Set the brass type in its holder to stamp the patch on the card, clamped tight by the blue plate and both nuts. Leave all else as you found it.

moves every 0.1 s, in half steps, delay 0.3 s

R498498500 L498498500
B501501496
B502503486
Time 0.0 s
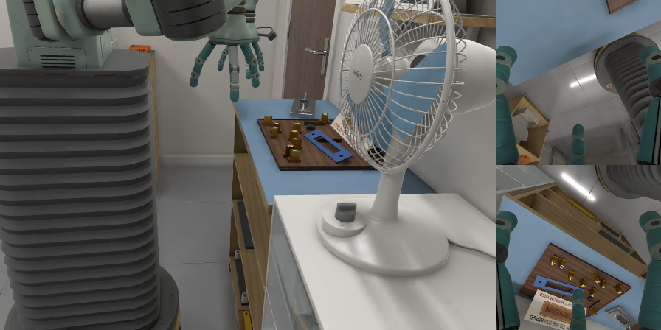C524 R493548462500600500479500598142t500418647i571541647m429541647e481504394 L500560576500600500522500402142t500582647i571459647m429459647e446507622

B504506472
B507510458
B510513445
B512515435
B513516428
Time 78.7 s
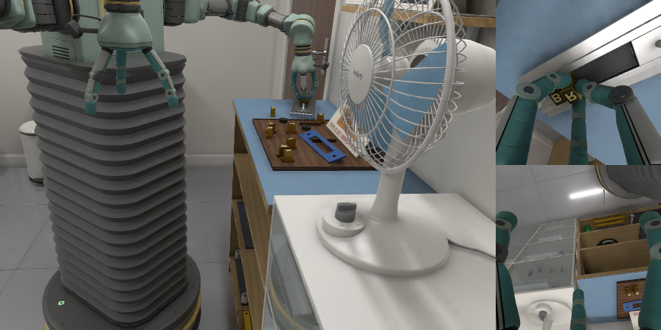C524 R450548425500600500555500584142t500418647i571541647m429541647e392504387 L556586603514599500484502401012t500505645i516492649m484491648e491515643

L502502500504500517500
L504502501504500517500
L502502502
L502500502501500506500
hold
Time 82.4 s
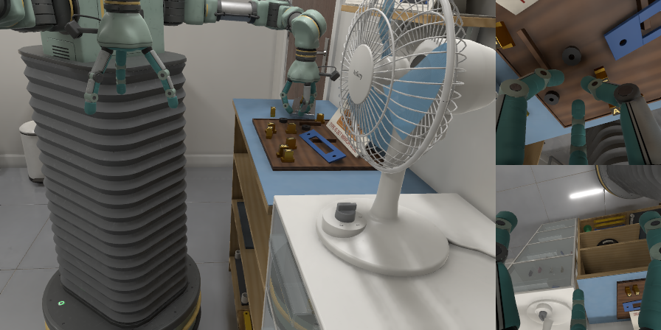C524 R450548425500600500555500584142t500418647i571541647m429541647e392504387 L544581531500600501523501403030t500512647i524486647m476486647e525517601

L474500373498482500500
L477500395498484500500
L483500425498488500500
L487498450498492500500
L494498475
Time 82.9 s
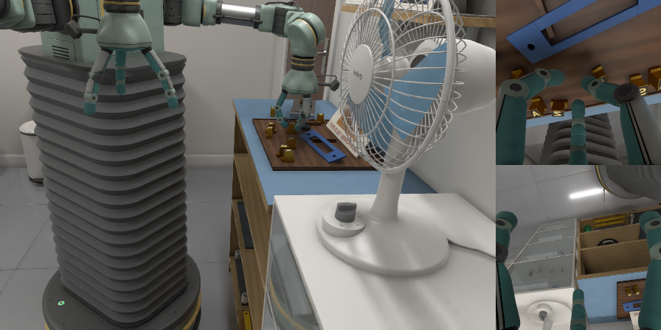C524 R449548425500600500555500584142t500418647i571541647m429541647e392504387 L538581500500600501538501407030t500512647i524486647m476486647e531520572

L495498491
hold
hold
hold
hold
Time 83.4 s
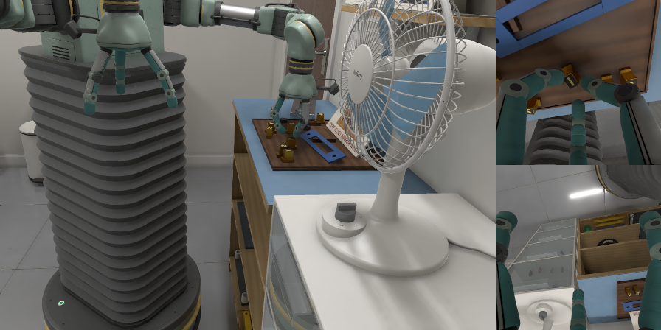C524 R449548425500600500555500584142t500418647i571541647m429541647e392504387 L536582491500600500542500409030t500512647i524486647m476486647e531521561

hold
L499498504
L501498506
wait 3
L498518502
L497536504
L495548503
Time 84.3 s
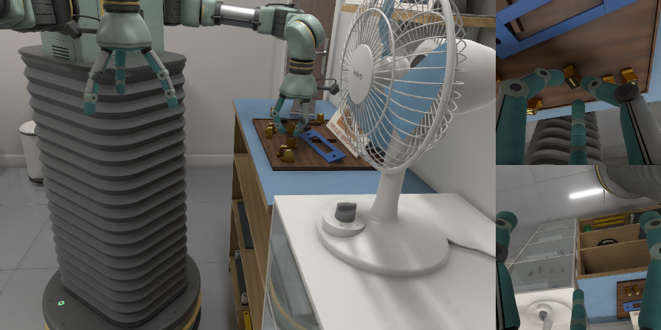C524 R449548425500600500555500584142t500418647i571541647m429541647e392504387 L536582491500600500542500409030t500512647i524486647m476486647e531521562

L497540504
L498524502
L500510502
hold
hold
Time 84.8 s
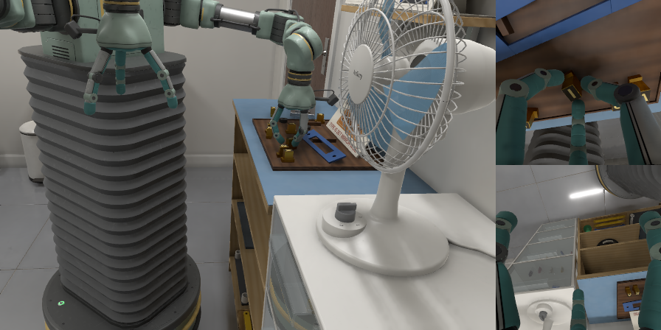C524 R449548425500600500555500584142t500418647i571541647m429541647e392504387 L536589492500600500542500409030t500512647i524486647m476486647e530525562

hold
Lt500492498i491505500m509505500
hold
Lt500494498i490505500m509505500
Li493504499m507504500
Lt500497498i488506497m511506498
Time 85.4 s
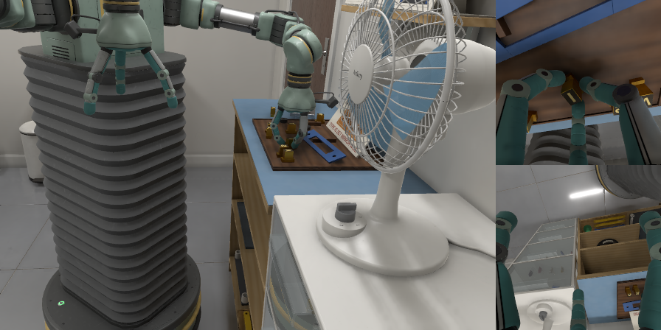C524 R449548425500600500555500584142t500418647i571541647m429541647e392504387 L536590492500600500542500409027t500510647i523487647m477486647e530526562

Lt500496497i485506495m512506497
Lt500496497i483506493m513506496
Li481505492
Lt500498499i480504491
Lt500499500i480503491
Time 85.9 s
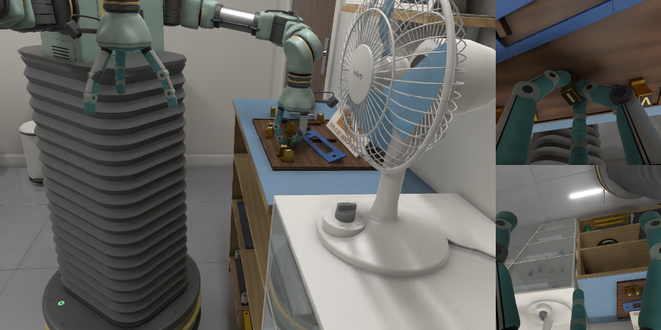C524 R449548425500600500555500584142t500418647i571541647m429541647e392504387 L536590492500600500542500409015t500504644i518491649m481491650e530526562

hold
hold
L498476502
L497452506
L503426523500502498500t500499500i497505497
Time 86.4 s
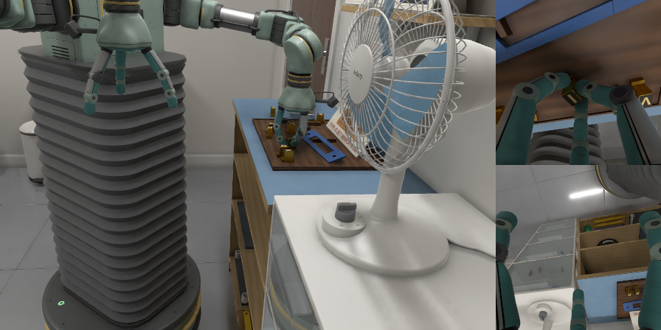C524 R449548425500600500555500584142t500418647i571541647m429541647e392504387 L536590492500600500542500409015t500505645i516489649m479493650e530526562

L507420548500506498500i497508496
L513442587501514496500i496510495
L520470624501520496500i491509494
L525492647501524496500i486505493
L527498656501524494500t500500499i482500493
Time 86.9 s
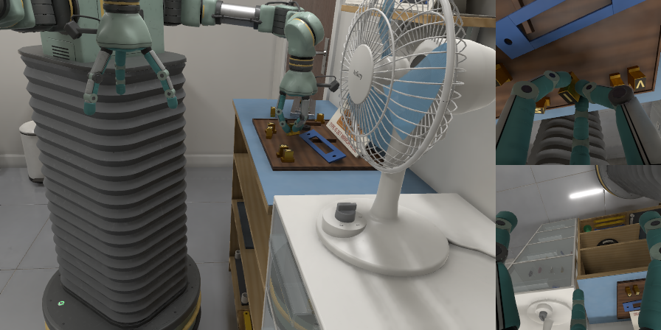C524 R449548425500600500555500584142t500418647i571541647m429541647e392504387 L537579496501600500540500408011t500504645i518493648m484496649e531519565

L527500656501524494500
L525502655501524494500
L526500653503524494500i496493501
L526500653503524494500i495491502
L526498653503524494500t500500501i494489502
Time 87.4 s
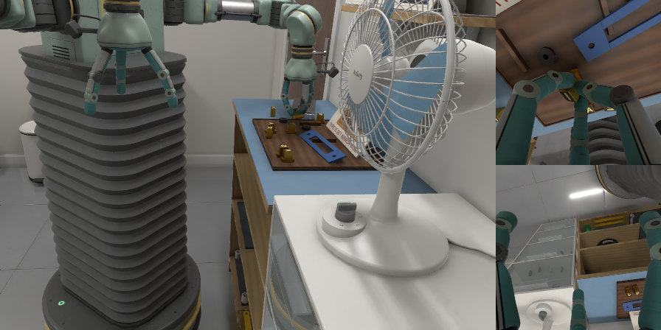C524 R449548425500600500555500584142t500418647i571541647m429541647e392504387 L543578527505600500524499403010t500504644i515495646m482494649e528515593

L526500653503524494500i490494499
L526500653503524494500i486504495
L526500651503524494500i486511493m507499498
L526500650503524494500i493506496m504501498
L523500645505524495500m504501498
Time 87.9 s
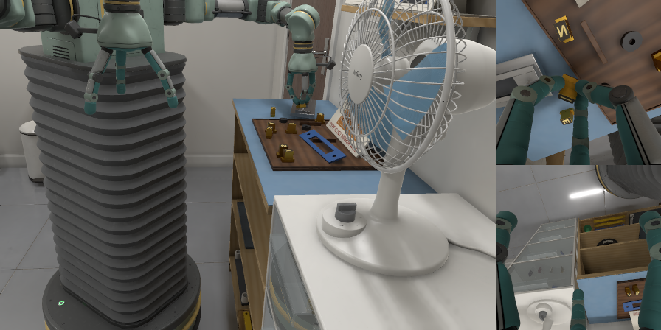C524 R449548425500600500555500584142t500418647i571541647m429541647e392504387 L549578560509600500506499400010t500504645i513482649m489496647e514514621

L521500629505520495500
L516500608503518494500
L513498577503512496500
L508498552502508498500
L504496527502504498500
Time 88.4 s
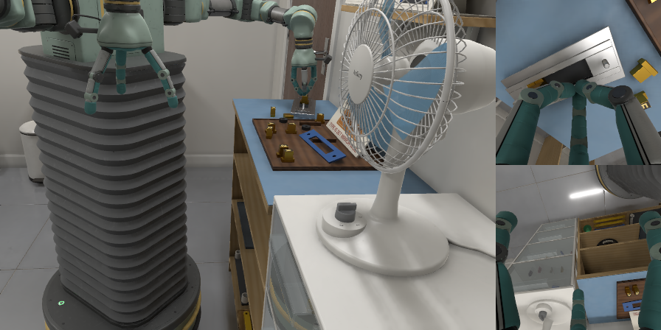C524 R449548425500600500555500584142t500418647i571541647m429541647e392504387 L554579591513599500489501401002t500504645i504489645m490496647e497515639

hold
hold
hold
hold
hold
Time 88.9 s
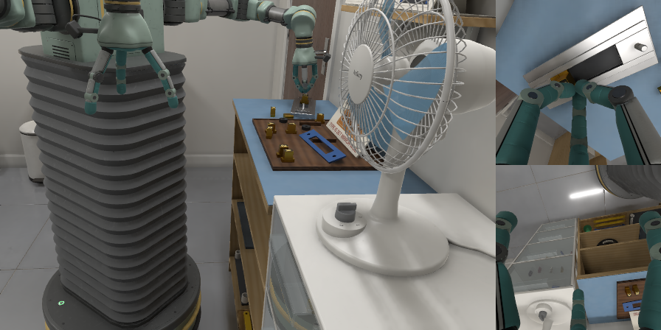C524 R450548425500600500555500584142t500418647i571541647m429541647e392504387 L556579600514599500484503401002t500504645i504489645m490496647e492514643

hold
L494496497
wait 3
L490500488490482501500
L480504475480460501500
L464510458465430505500
L453514447454410509500
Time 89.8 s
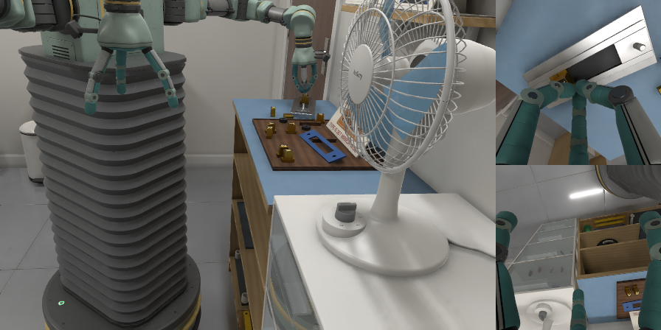C524 R450548425500600500555500584142t500418647i571541647m429541647e392504387 L556579600514599501484503401002t500504645i504489645m490496647e492514643

L446518439447396518500
Re502498500 L445518435444390524500e467510519
L447518435445392530500e467514517
L449516438448398535500
L455516447454412536500
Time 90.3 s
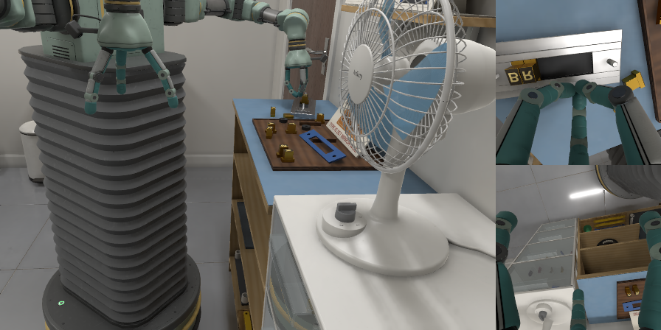C524 R450548425500600500555500584142t500418647i571541647m429541647e392504387 L549582591514598483533479408002t500504645i503489645m490496647e487515646

L462512456461428533500
L472508468472448524500
L479504477481466517500
L488502488490482511500
hold
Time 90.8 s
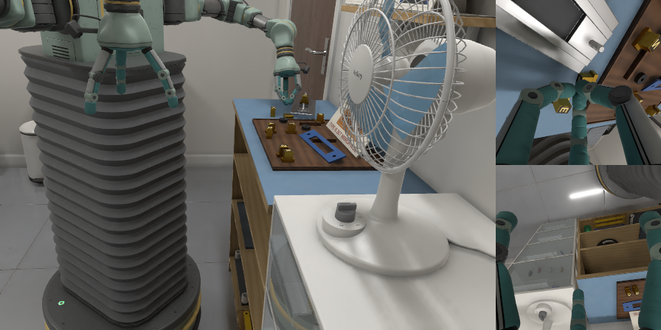C524 R449548425500600500555500584142t500418647i571541647m429541647e392504387 L539586578513590457588470464002t500504645i503489645m490496647e481517649

hold
hold
Lt500511499i488513489m493495499
Li488515489
Lt500513500i489514489m493494499
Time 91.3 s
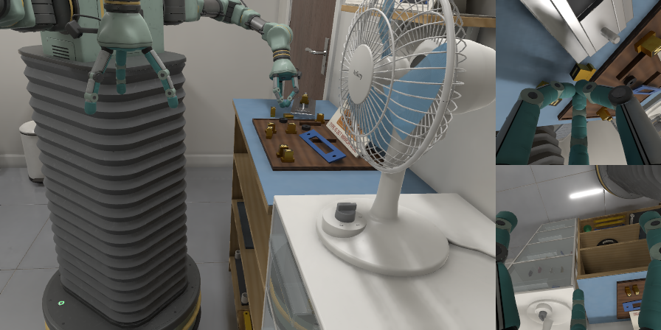C524 R450548425500600500555500584142t500418647i571541647m429541647e392504387 L537587575512587452595476481002t500504645i503489645m490496647e480517650

Lt500516502i488510487m491493500
Li490507488m492495501
Li492505489
Li495503491m497498501
Li497502492
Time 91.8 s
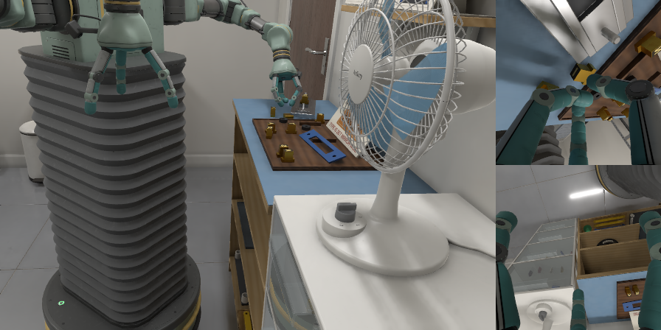C524 R449548425500600500555500584142t500418647i571541647m429541647e392504387 L537587575512587452595476480018t500520645i491505632m482490645e480517650

Li498501493
Li499501494
Lt500499500i499501494
Lt500498499i499501494
Lt500496498i500500494
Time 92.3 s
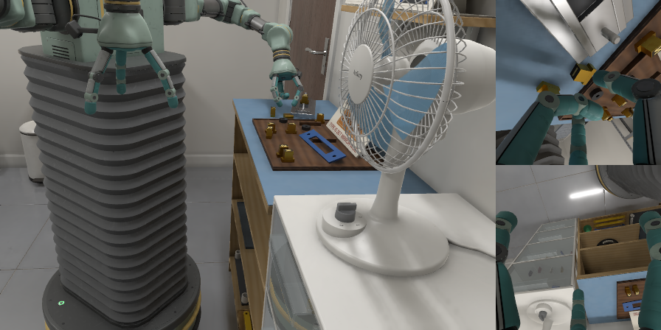C524 R450548425500600500555500584142t500418647i571541647m429541647e392504387 L537587575512587452595475480036t500528646i482510616m476486647e480517650

Lt500514499i501499495
Lt500499498i500500494
Lt500493497i500500494
Lt500488496i500500493
Lt500493497i500500494
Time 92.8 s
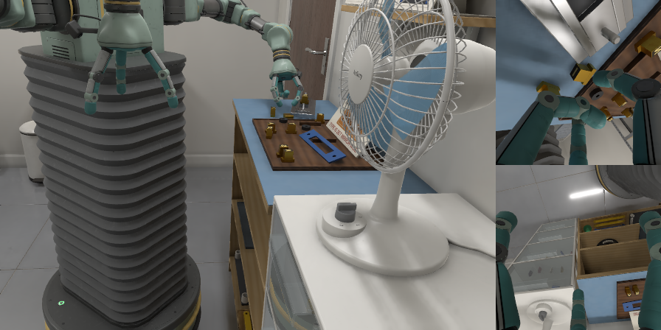C524 R450548425500600500555500584142t500418647i571541647m429541647e392504387 L537587575512587452595475480039t500532645i481511607m476486647e480517650

Lt500497498i501500494
Li501500495
Lt500499499
hold
hold
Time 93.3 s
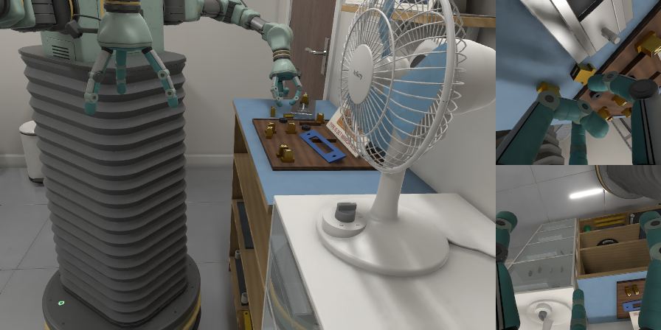C524 R450548425500600500555500584142t500418647i571541647m429541647e392504387 L537587575512587452595475480031t500521641i482511599m476486647e480517650

L499510494
L502526488500502498500
L504538484500504498500
L504540484
L502534488
L499524492
L499512496
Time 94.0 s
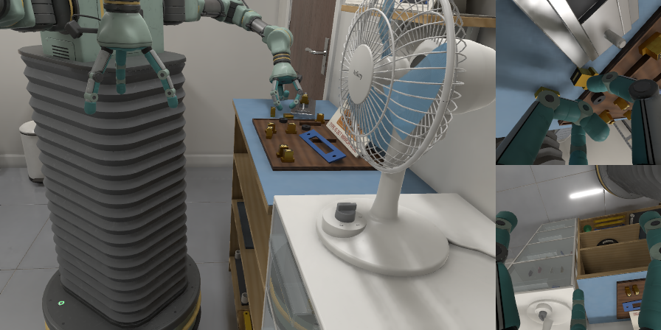C524 R449548425500600500555500584142t500418647i571541647m429541647e392504387 L537590573512587452595475479030t500520640i482511595m476486647e482517649

Lt500499497
Lt500500499
hold
hold
Lt500490500m509506500
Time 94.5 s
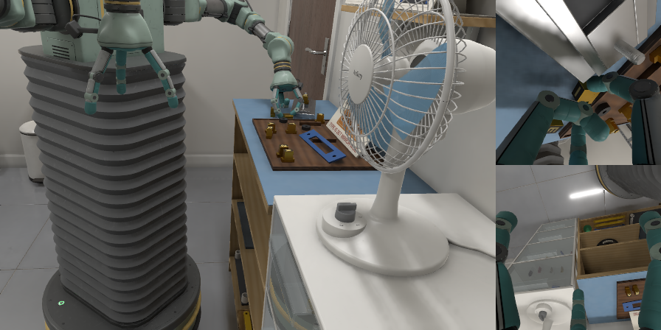C524 R450548425500600500555500584142t500418647i571541647m429541647e392504387 L538596571512587452594475479030t500520639i482511595m476486647e486517647

hold
Lt500489499m510506500
Lt500487495m511506498
Lt500483491m513507497
hold
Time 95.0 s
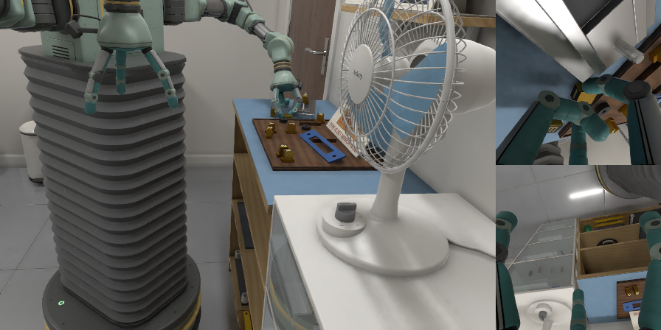C524 R449548425500600500555500584142t500418647i571541647m429541647e392504387 L538596571512587452594475479023t500514640i482511595m478488648e486517647

hold
Lt500490493
Lt500494495
Lt500498497
hold
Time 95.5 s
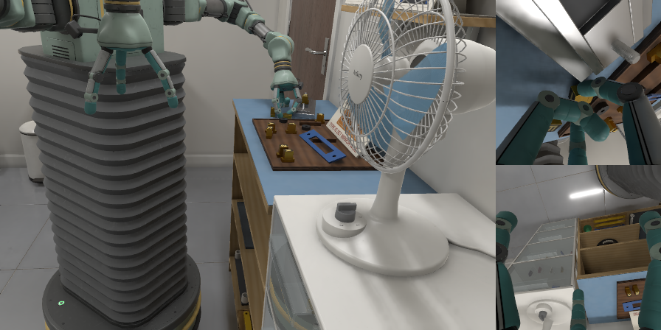C524 R449548425500600500555500584142t500418647i571541647m429541647e392504387 L538595571512586451594475479022t500507639i482511595m477484651e486517647

hold
Lt500500501
Lt500511501m498500498
Lt500512500m491498498
Lt500512500m491498498
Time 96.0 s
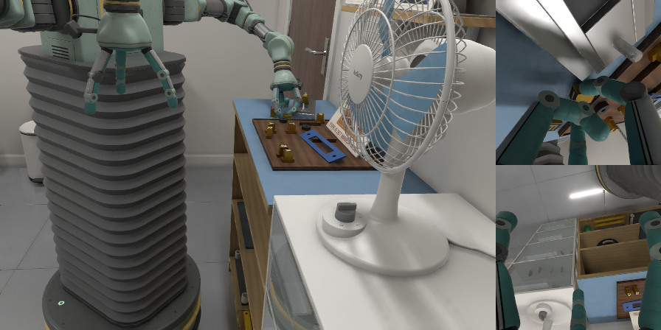C524 R449548425500600500555500584142t500418647i571541647m429541647e392504387 L538595571512586451594475479023t500510639i482511595m478486651e486517647

L498500500500500500500t500510499m492497498
Lt500504500m499499498
Lt500499500m503500499
Lt500497500
hold
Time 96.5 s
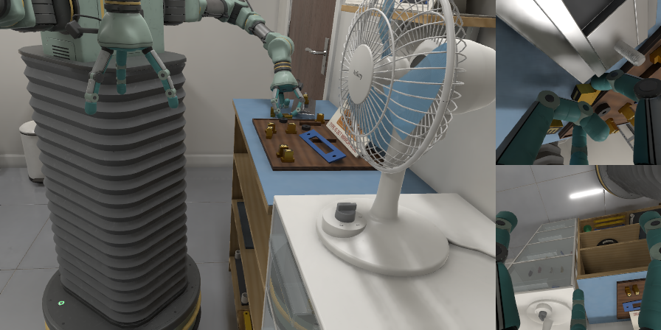C524 R450548425500600500555500584142t500418647i571541647m429541647e392504387 L538596571512587451594475479038t500526640i482511595m470485648e486517647

Lt500499500m502500500
hold
Lt500499500
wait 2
L495474507
L492452515500498500500
L486440514500484500500e458504522
L478448509500468500500e456508522
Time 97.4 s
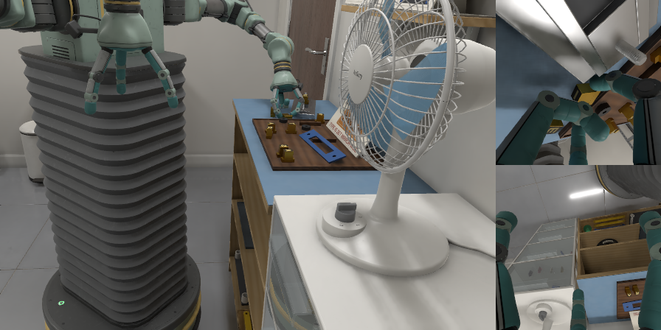C524 R450548425500600500555500584142t500418647i571541647m429541647e392504387 L538596571512587451594475479034t500523640i482511595m474485647e486517647

L478466501500462500500
L480482497500468500500
L488492496500480500500
hold
hold
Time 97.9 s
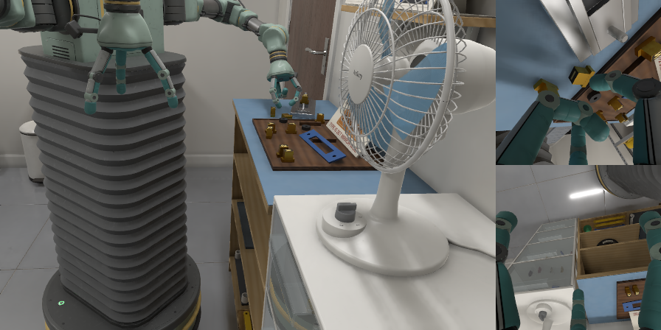C524 R449548425500600500555500584142t500418647i571541647m429541647e392504387 L536587574519587454597475492034t500523640i482511595m474485647e478518651

hold
hold
Lt500517502m502501500
Lt500532508
Lt500532506m501501500
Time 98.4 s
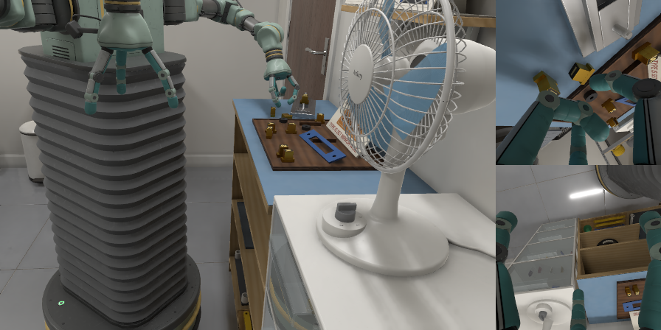C524 R450548425500600500555500584142t500418647i571541647m429541647e392504387 L535586573523587455597475501034t500523640i482511595m474485647e477518652

Lt500528503
Lt500517500
hold
hold
hold
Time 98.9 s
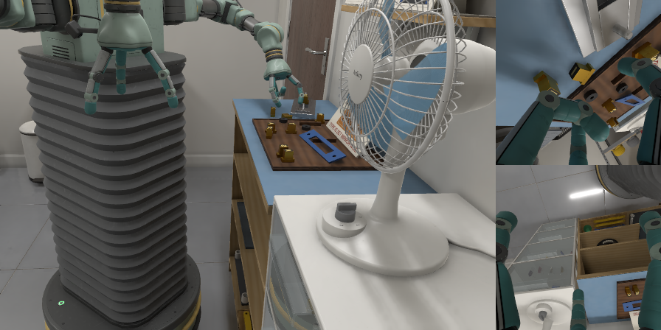C524 R450548425500600500555500584142t500418647i571541647m429541647e392504387 L535586573523587455597475501058t500562647i482511595m475486647e477518652

Lt500499499
Lt500499499
hold
Lt500499500
hold
Lt500507501i510494524m496498500
Lt500500501i546473551
hold
Lt500498500
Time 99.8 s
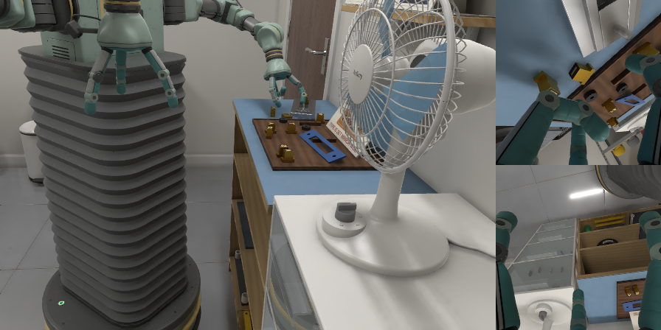C524 R449548425500600500555500584142t500418647i571541647m429541647e392504387 L535586573523587455597475501061t500566646i482511596m475486647e477518652

hold
Lt500501500
Lt500496499
Lt500487499
Lt500482500
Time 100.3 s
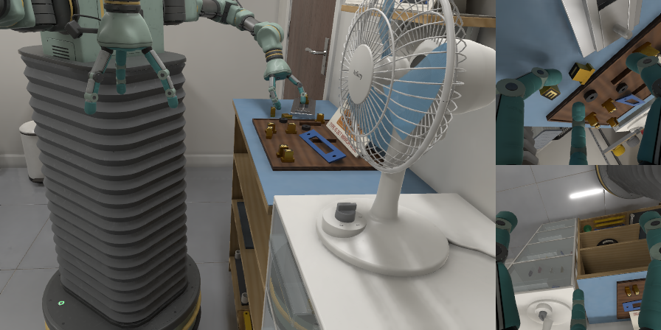C524 R449548425500600500555500584142t500418647i571541647m429541647e392504387 L535586573523587455597475501072t500568648i527484646m471484647e477518652

Lt500483500
Lt500488500
Lt500488500
Lt500488500
Lt500498500i499500500m501501500
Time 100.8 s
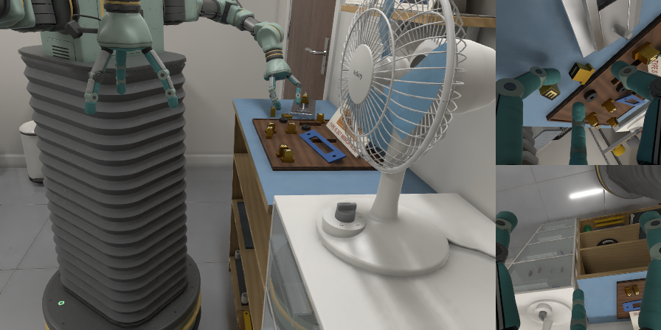C524 R449548425500600500555500584142t500418647i571541647m429541647e392504387 L535586573523587455597475501061t500551647i528484646m471484647e477518652

Lt500494498i490505497m510506496
Lt500496500i501500501m500499500
Lt500493498i495503498m506503498
Lt500497501i505497502m495497502
Li504498501m496498501
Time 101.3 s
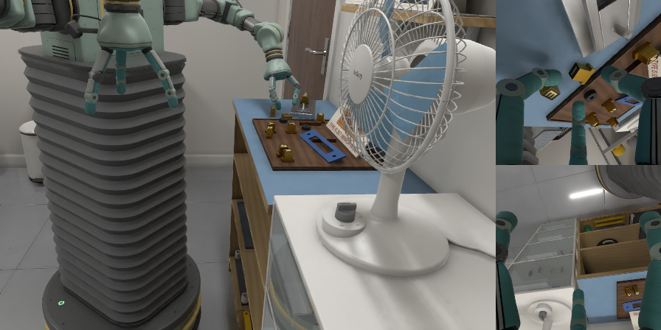C524 R449548425500600500555500584142t500418647i571541647m429541647e392504387 L535586573523587455597475501046t500537646i524486645m476487645e477518652

hold
Li502499500
hold
hold
Lt500501500i493504502m499499500
Li485509495
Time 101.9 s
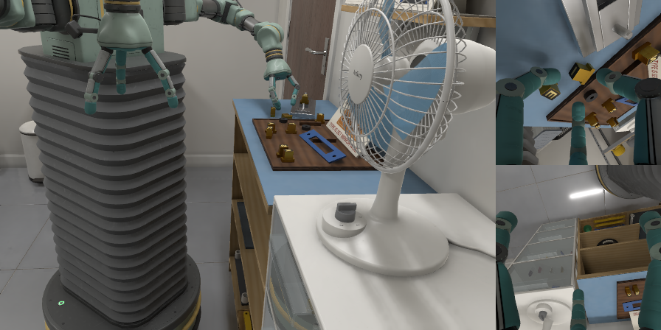C524 R449548425500600500555500584142t500418647i571541647m429541647e392504387 L535586573523587455597475501049t500533647i528484647m472484647e477518652

Li484509494
Li484509493
Li485509491
Li486508490
Li486508489
Li487507488
